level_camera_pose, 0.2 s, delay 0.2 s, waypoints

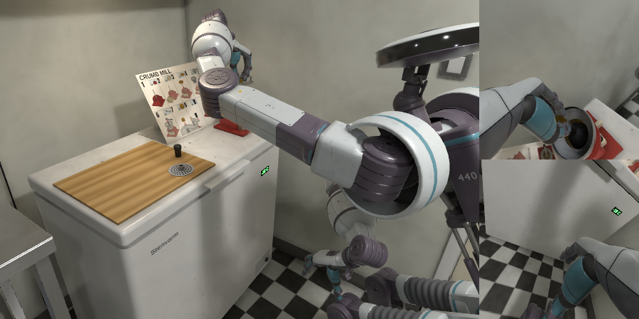R 291 907 795, 0 100 0, -64 0 77, 119, tips 21 -14 152, 30 130 154, 6 130 154. L 5 343 1406, 0 100 1, -74 0 -68, 19, tips 31 -35 153, 34 -73 155, 8 -78 153. Base. Camera 1428, 0 47 88, 100 -1 0
R573727449500600500436500577119t500500500i500500500m500500500 L501586602500600501426500432019t500500500i500500500m500500500 B500500500

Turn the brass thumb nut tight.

L500586602500600501470501405037t492508499i501486499m500492501
